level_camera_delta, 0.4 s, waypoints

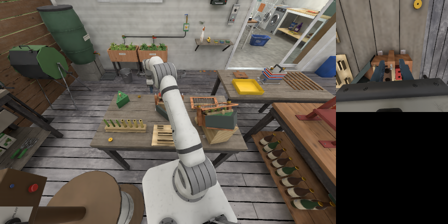R -138 607 760, 0 100 0, -2 0 100, 34. Base. Head -17 50. Camera 789, 0 76 65, 100 0 0

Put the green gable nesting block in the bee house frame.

R351527440500490500499 B500500500
